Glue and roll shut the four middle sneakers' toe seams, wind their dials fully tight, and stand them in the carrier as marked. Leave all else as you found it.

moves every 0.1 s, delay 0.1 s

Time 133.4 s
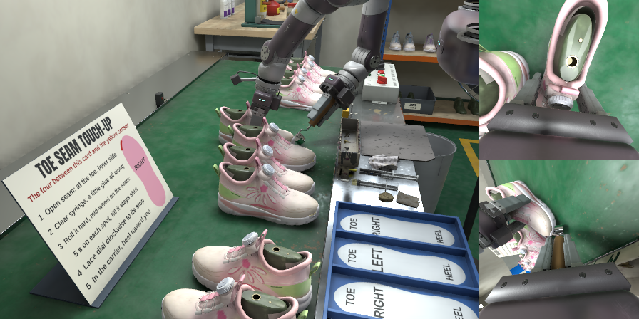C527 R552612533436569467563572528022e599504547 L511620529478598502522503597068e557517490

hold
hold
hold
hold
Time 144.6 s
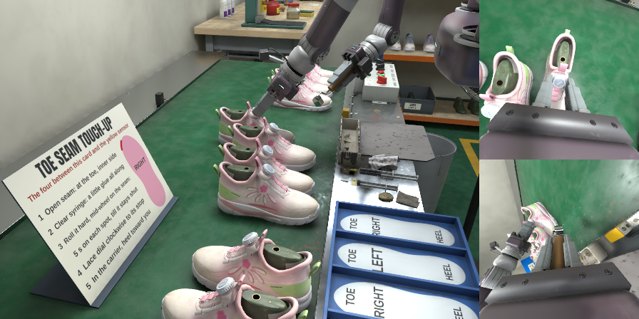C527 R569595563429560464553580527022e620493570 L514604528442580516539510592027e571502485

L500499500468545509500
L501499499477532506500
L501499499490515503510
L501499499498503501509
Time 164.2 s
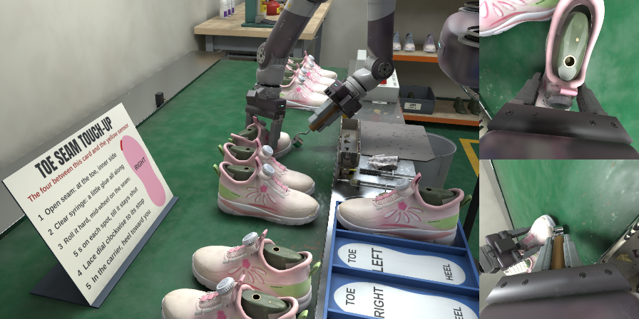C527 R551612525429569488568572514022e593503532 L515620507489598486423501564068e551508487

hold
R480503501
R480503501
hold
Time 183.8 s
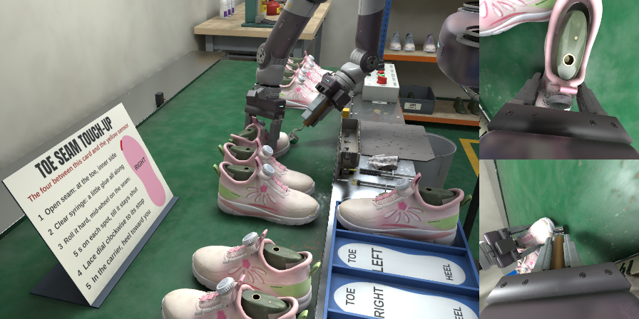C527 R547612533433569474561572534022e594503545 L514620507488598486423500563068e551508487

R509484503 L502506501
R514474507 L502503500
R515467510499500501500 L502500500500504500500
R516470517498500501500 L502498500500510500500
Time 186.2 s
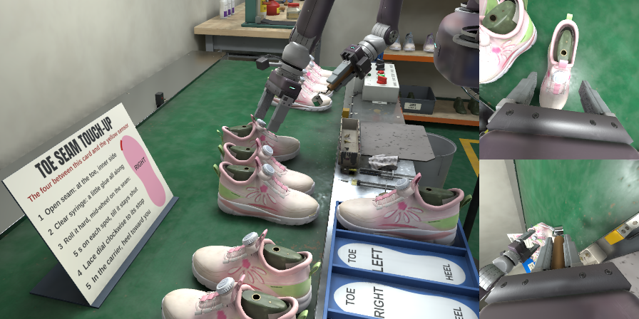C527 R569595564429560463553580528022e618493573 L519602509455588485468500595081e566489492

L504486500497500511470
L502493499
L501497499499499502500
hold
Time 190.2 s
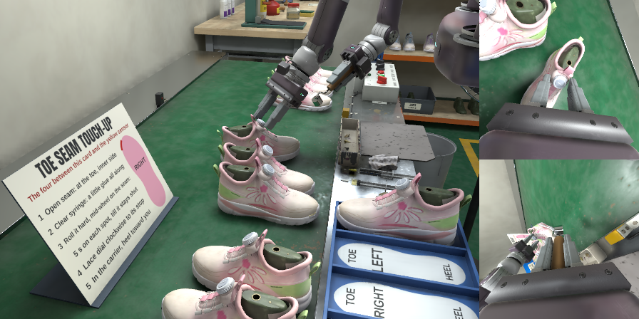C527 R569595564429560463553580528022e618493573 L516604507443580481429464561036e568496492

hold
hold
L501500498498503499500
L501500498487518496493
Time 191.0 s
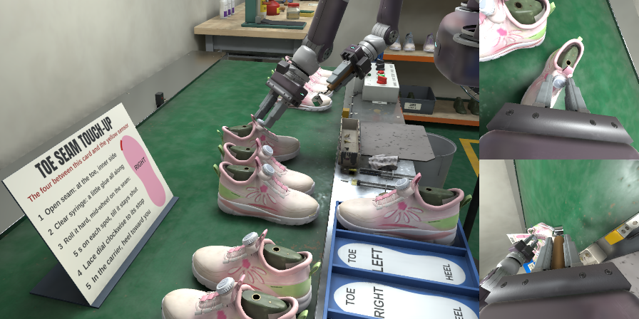C527 R569595564429560463553580528022e618493573 L516604507443580481453488588027e567495493

L501500498467545489500
L501500498467545489500
L501500498469542490500
L500499499480527493500
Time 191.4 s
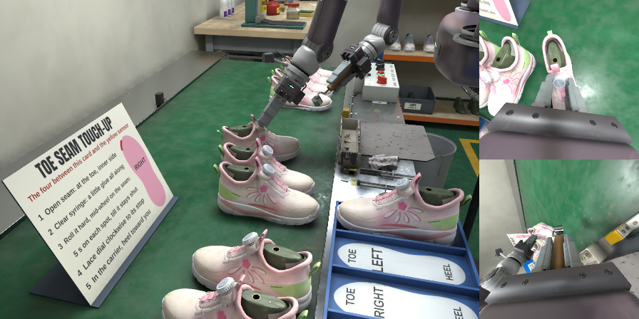C527 R569595564429560463553580528022e618493573 L516604507443580481519535592027e566494494

L500500499493510497510
L500500499499502500509
L501499499502497501500
L501498499514481505500
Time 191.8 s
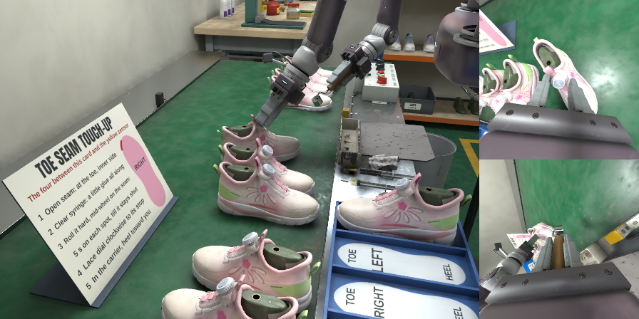C527 R569595564429560463553580528022e618493573 L516604507443580481535545582036e566494495

L500498499526464509500
L500499498532456510500
L500499498533455511500
L501499499533455511500
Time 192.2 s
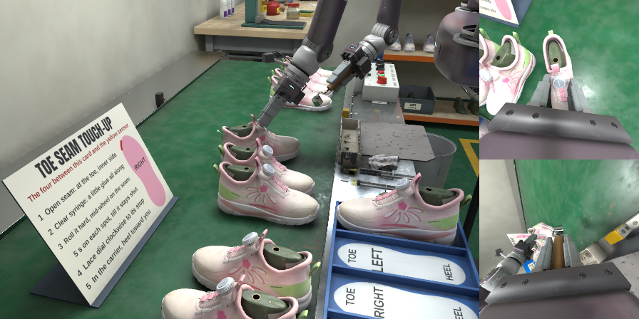C527 R569595564429560463553580528022e618493573 L516604507444580481483512598036e566495493

L501499499533455511500
L501499499533455511500
L500499499531458510486
L501500498520473506500
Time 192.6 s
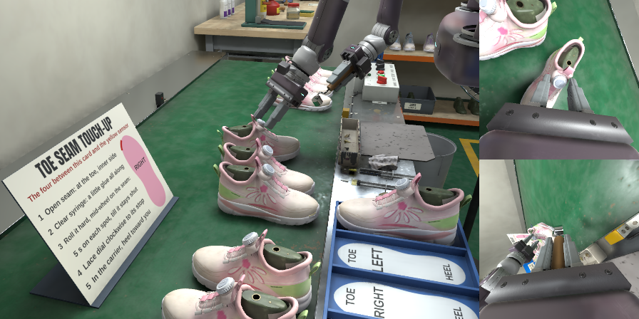C527 R569595564429560463553580528022e618493573 L516604507443580481429465561035e568496491

L501500498
hold
L501500499498503499493
L501500498487518496500
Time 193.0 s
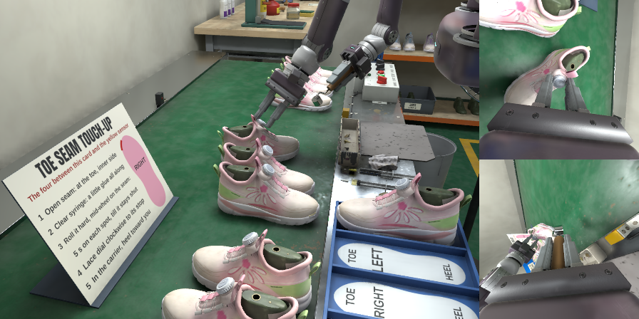C527 R569595564429560463553580528022e618493573 L516604507444580481422456545027e568496491

L501500498474536492504
L501500498468545490500
L501499498467546489500
L501499498467545489500
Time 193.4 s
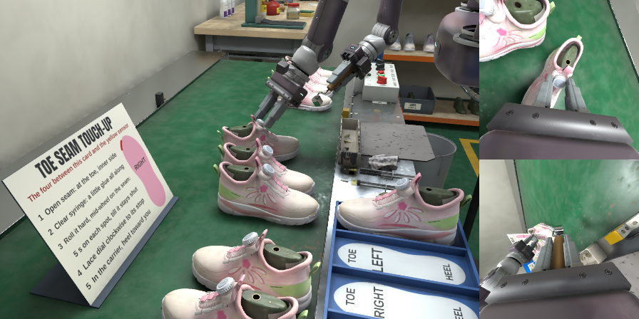C527 R569595564429560463553580528022e618493573 L516604507444580481453488588027e566495493

L501499498467546490500
L501499499467546490500
L501499499469542490500
L500499499480526493500
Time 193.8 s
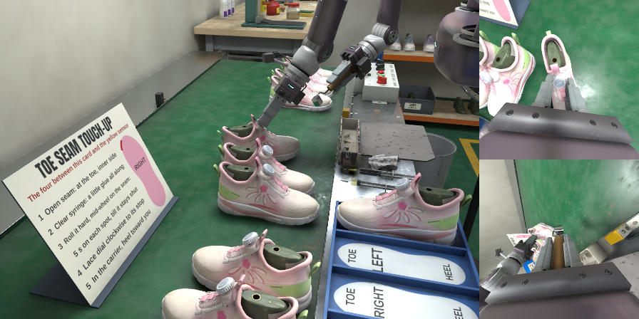C527 R569595564429560463553580528022e618493573 L516604507443580481519535592027e566494494

L500499499493510498510
L501500499499502500509
L501499499
L500499498500500500500
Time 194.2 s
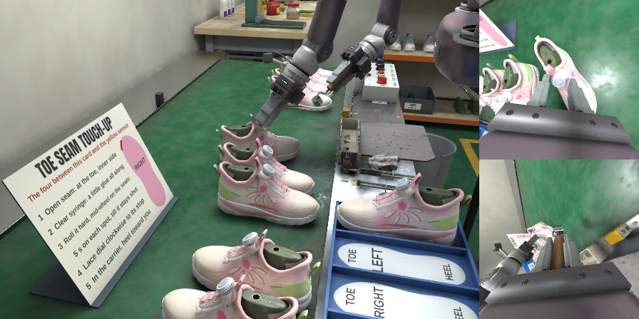C527 R569595564429560463553580528022e618493573 L516604507443580481535544583036e566494495

hold
hold
L501499499
hold
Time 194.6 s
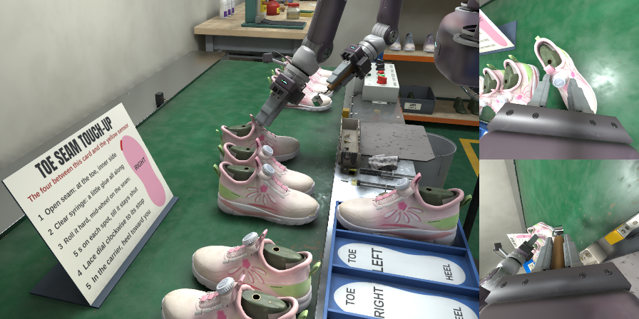C527 R569595564429560463553580528022e618493573 L516604507443580481535544582036e565494494

hold
L502497499501498500500
L503495500504495501500
L505493500511486504500
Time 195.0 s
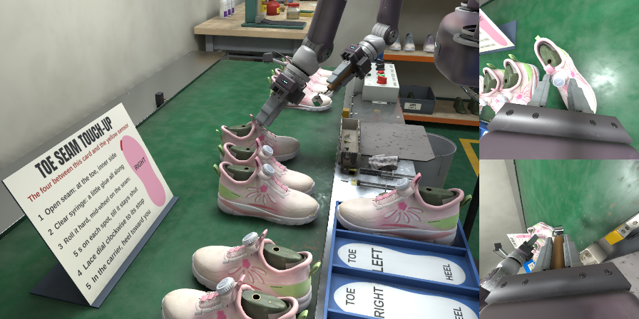C527 R569595564429560463553580528022e618493573 L516603507444580481533543584036e566493495

L506493500518475506500
L505493500524467508500
L504494500526465508500
L503495500521470507500
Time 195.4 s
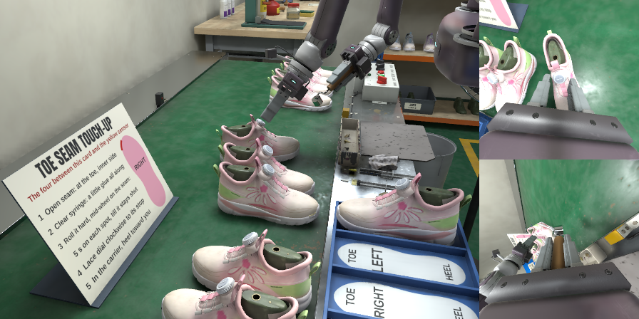C527 R569595564429560463553580528022e618493573 L518601508443580481495519598036e568491494

L502497499515479505500
L501498499508489503500
L501499499503496501500
L501499499
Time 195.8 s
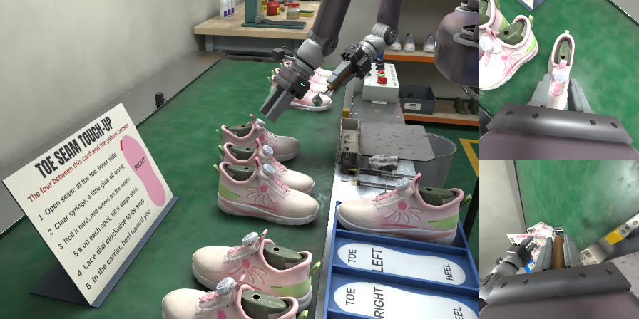C527 R569595564429560463553580528022e618493573 L519600508443580481468500595036e569491493

hold
L500499498500501499540
L500500498501501497540
L499501498502501494540
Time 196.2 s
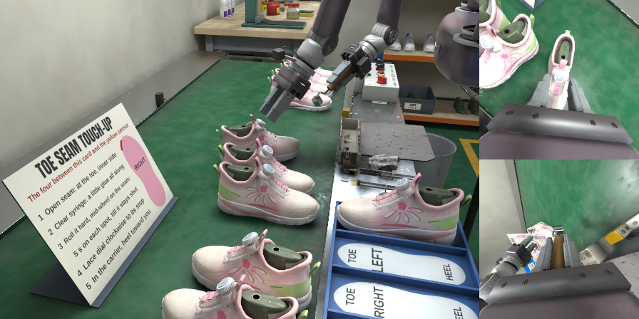C527 R569595564429560463553580528022e618493573 L519600508444581481468500595060e568490493

L498504498503501489500
L497507497504501485500
L494512497505502486500
L492518496504502490500
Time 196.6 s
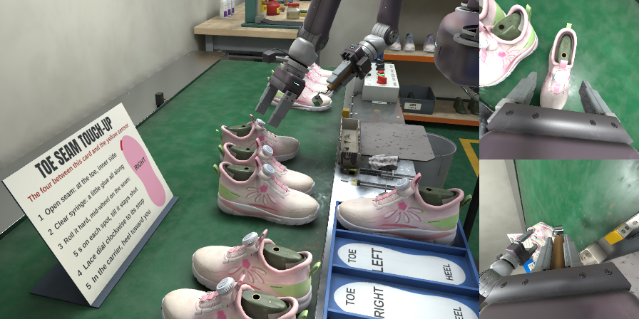C527 R569595564429560463553580528022e618493573 L517602508458590486470501595084e561489490

L490525495502501494500
L489530495
L489529495
L491524496
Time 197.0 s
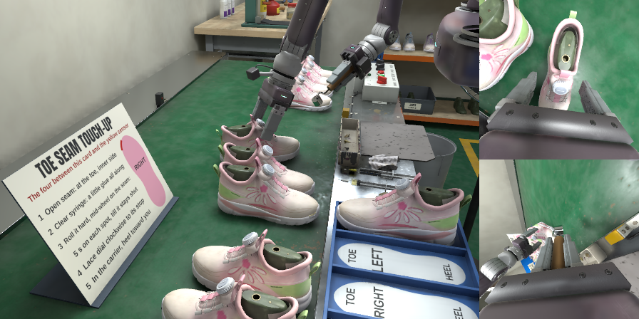C527 R569595564429560463553580528022e618493573 L513614507465593489471501596084e556500488

L495516497
L497508498501500501460
L499502499501500501460
L500500498500500500460
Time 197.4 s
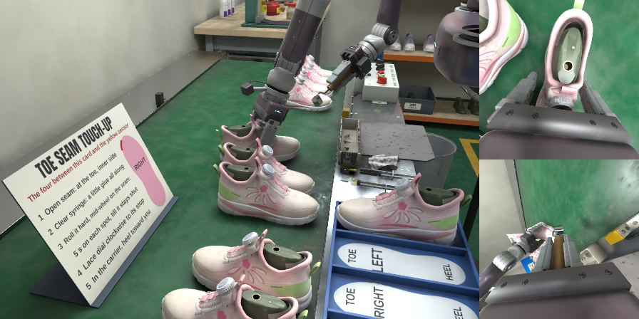C527 R569595564429560463553580528022e618493573 L510620506465593490471500596065e555505488

L501500498500500500490
L501498498500500500490
L501491498500500500490
L501481498
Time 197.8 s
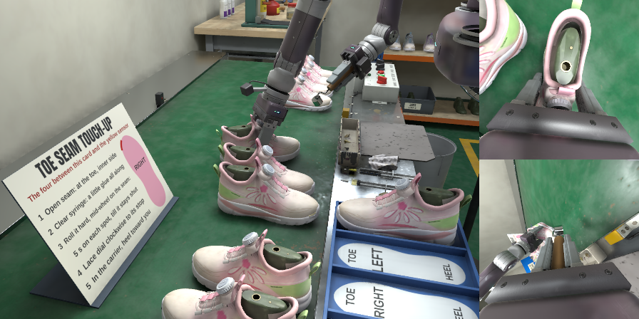C527 R569595564429560463553580528022e618493573 L511620506465593489471500596065e555504488

L500464499
L502449498
L502442496
L504442493
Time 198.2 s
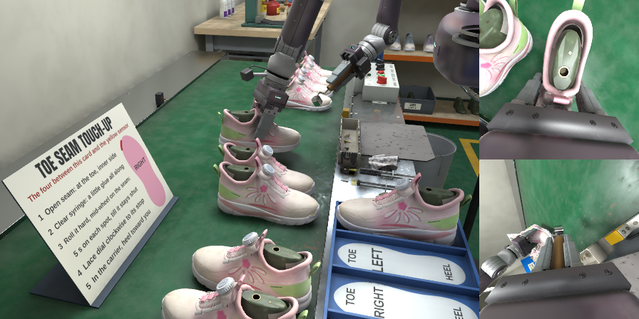C527 R569595564429560463553580528022e618493573 L511604506464593489471500596064e556487486

L507445485500498500500
L512449477500494500500
L519461465500485500500
L525474453500475500500
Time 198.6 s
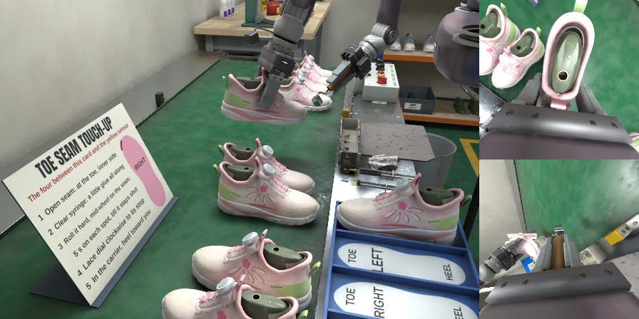C527 R569595564429560463553580528022e618493573 L514583499465593488465499594064e561468479

L531486441499465500500
L536494435499457500500
L539498432499454500500
L540498433500454500500
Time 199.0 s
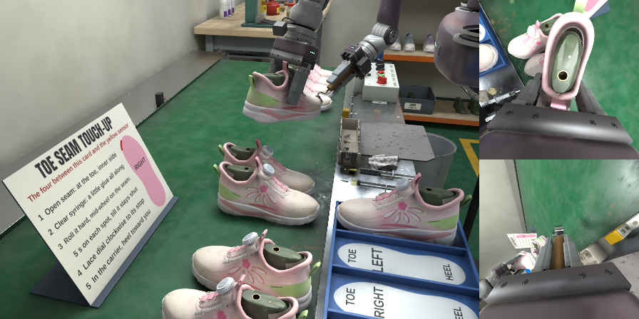C527 R569595564429560463553580528022e618493573 L528579475477593472422499563064e564461471

L540498433500454499500
L540498433499453499500
L541498434499453499500
L541498435499454500500
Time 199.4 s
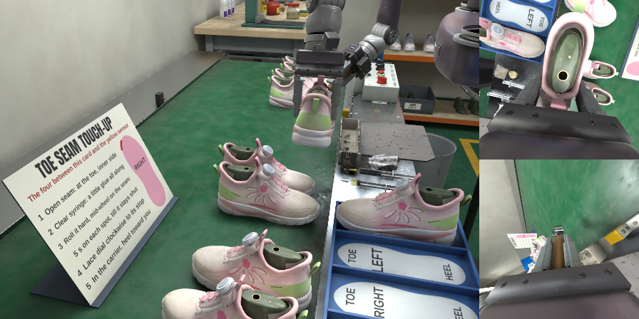C527 R569595564429560463553580528022e618493573 L544579447500593464400500500064e561458457

L541497436499454500500
L541497437499454499500
L541497437499453499500
L540498439498454499500
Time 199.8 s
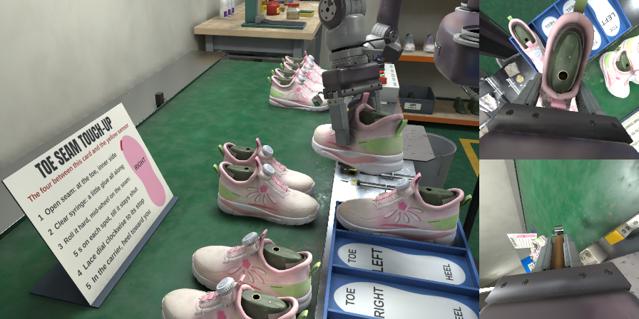C527 R569595564429560463553580528022e618493573 L560579421524593472422501438064e559456432

L536502444498459499500
L531508453498465499500
L521520468498476500500
L511530483498486500500e489531471
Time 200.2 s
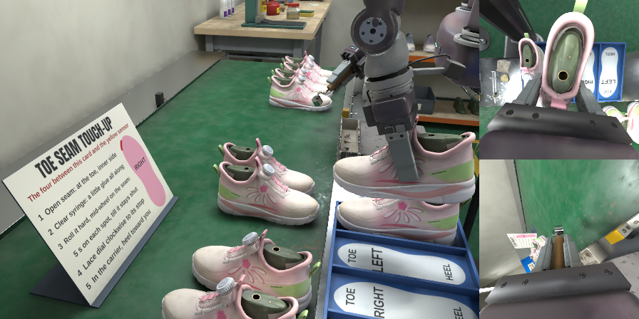C527 R569595564429560463553580528022e618493573 L574582400536593489468501405064e561461409

L505537494e482538480
L501538498
L501530500
R501498500 L501518500
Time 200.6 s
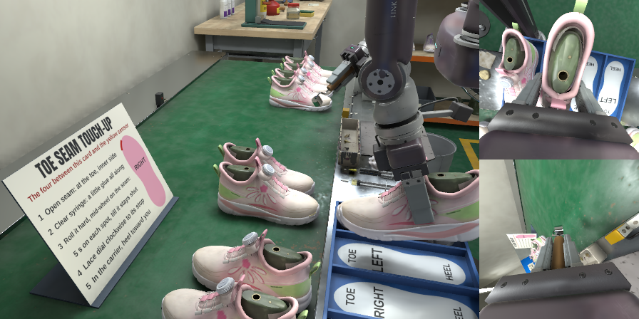C527 R569595564429560463554580528022e618493573 L575598397537592491475500403064e555476403

L501508500
hold
hold
hold
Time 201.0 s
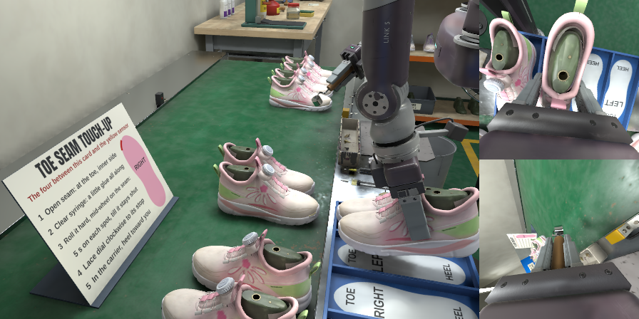C527 R569595564429560463553580528022e618493573 L576602397537593491475500403064e555479403

hold
hold
hold
L501498501
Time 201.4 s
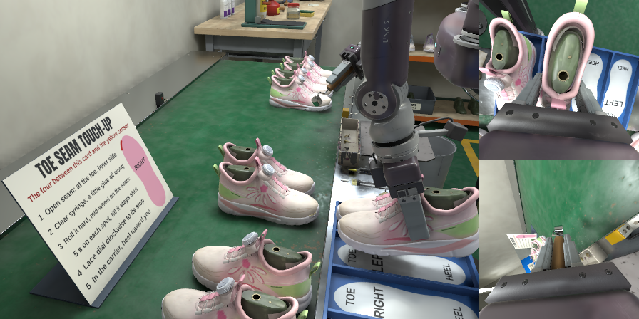C527 R569595564429560463553580528022e618493573 L576602397537593491475500403064e555479403

hold
hold
hold
L501501500502499503500
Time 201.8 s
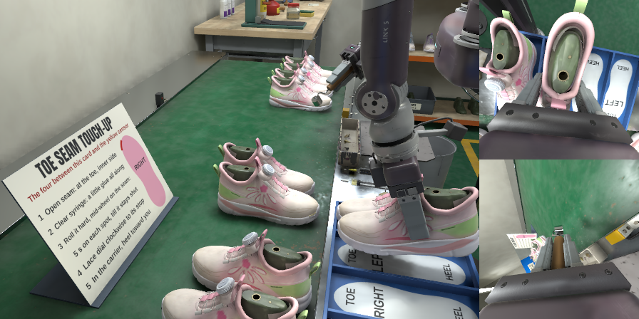C527 R569595564429560463553580528022e618493573 L576602397537593491475500403064e554479403

L501506501503498506500
L502513502504497509500
L502517503505497510500
L501518502504498508500
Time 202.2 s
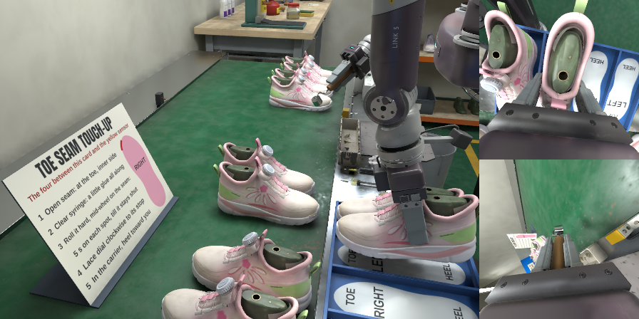C527 R569595564429560463553580528022e618493573 L576607398528596496478503402064e560483399

L500517501502499505500
L501512501501499502500
L501505500
L500500500
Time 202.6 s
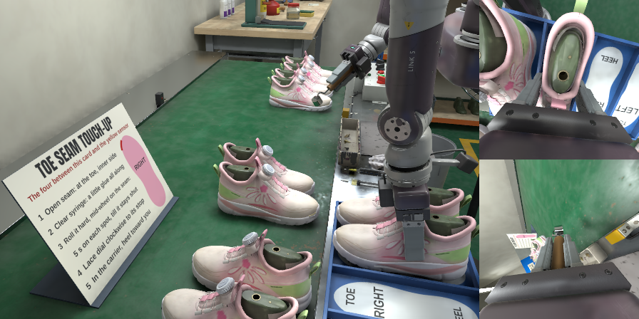C527 R569595564429560463553580528022e618493573 L576614399522598500480505402064e563488398

L500499500
hold
hold
L500498500
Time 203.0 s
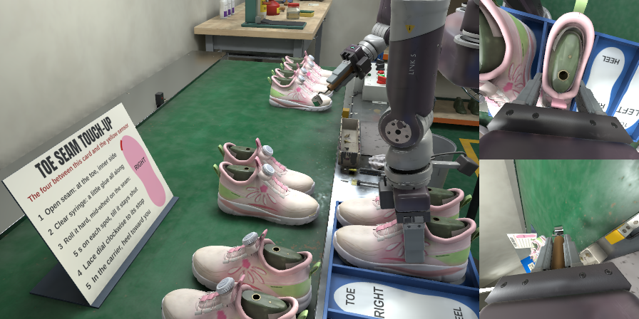C527 R569595564429560463553580528022e618493573 L576614399522598500480505402064e563488398

hold
hold
hold
hold
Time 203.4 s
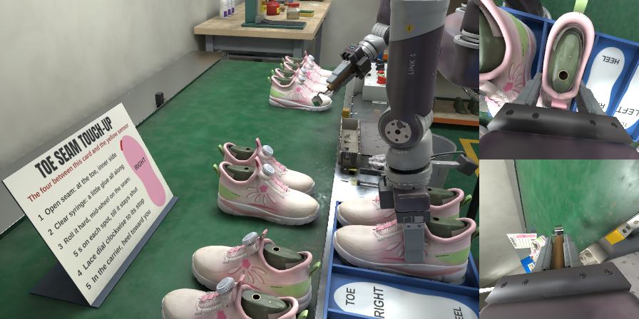C527 R569595564429560463553580528022e618493573 L576614399522598500480505402064e563488398

hold
hold
hold
L500498500500500500518
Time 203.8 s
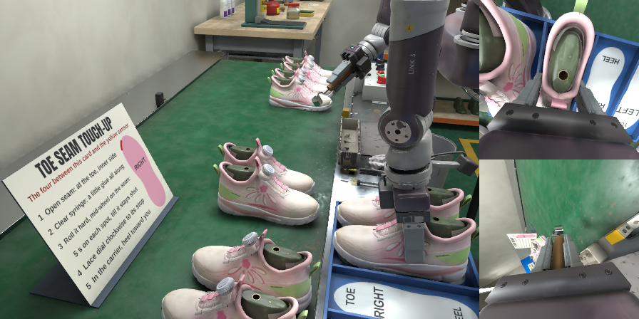C527 R569595564429560463553580528022e618493573 L576614399522598500480505402064e563488398

L501499500
hold
L501500500
hold
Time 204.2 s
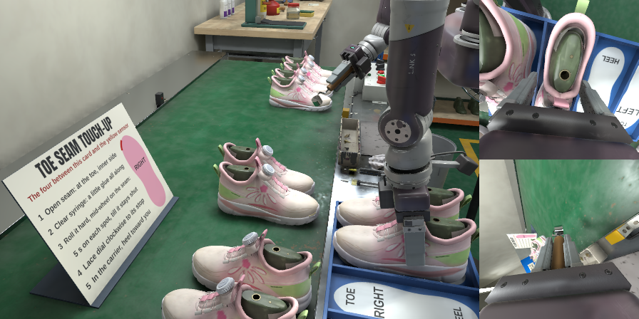C527 R569595564429560463553580528022e618493573 L576614399522598500480505402082e563488398

L500496500
L499489500
L497477499
L497465500
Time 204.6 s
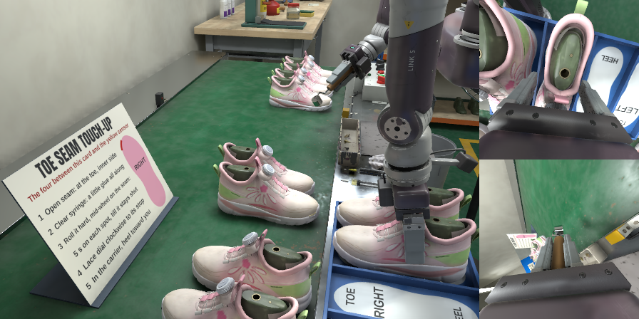C527 R569595564429560463553580528022e618493573 L575611399522598500480504402082e562483399

L496455501
L495450502
L493453509501506499500
L490461518501514499500
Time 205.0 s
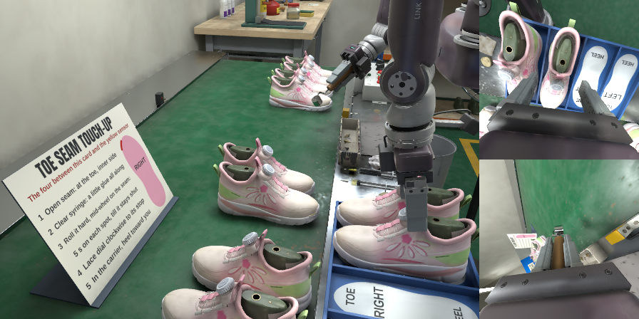C527 R569595564429560463553580528022e618493573 L572592399521598499479504402082e561464402

L486474532500525500500
L483489546500536500500
L480498556501544500500
L479501561501547500500
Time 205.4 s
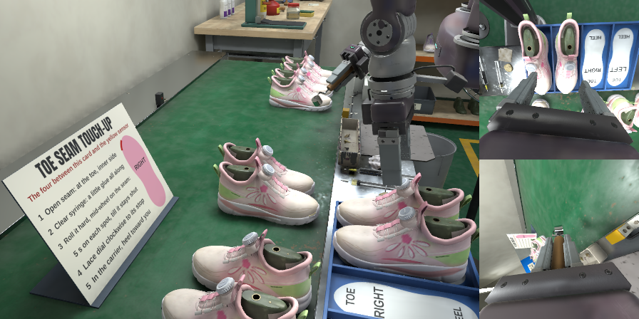C527 R569595564429560463553580528022e618493573 L566583414519598490441503419082e558457424

L478502562501548501500
L478503562502549501500
R501498499499500501500 L478502562502549500500
L477502563502549500500
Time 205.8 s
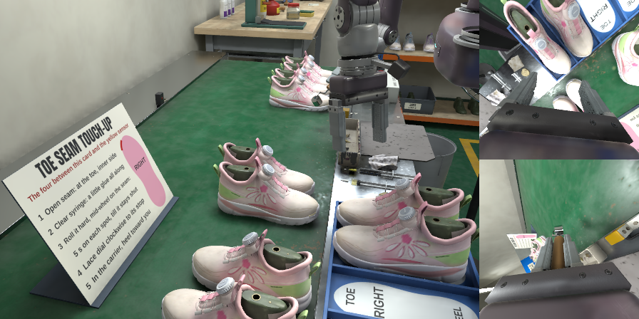C527 R569595564429560463553580528022e618493573 L556584440508598480403503476082e558458452

R501499499 L477503564502549500500
L477503564502549500500
L477502564502549500500
L477501564502549500500
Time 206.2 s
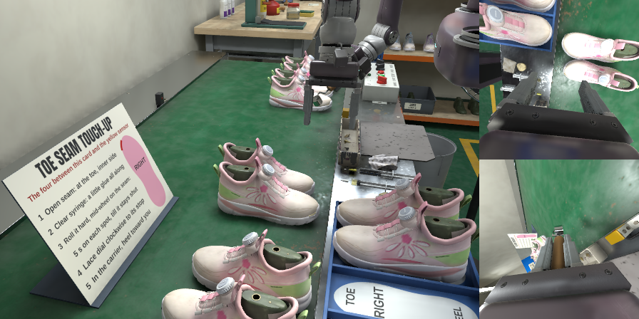C527 R569595564429560463553580527022e618493573 L546585466494598481411503545082e561460471

L478501564502549500500
L479502565502549500500
L478502565502549500500
L479501565502549499500
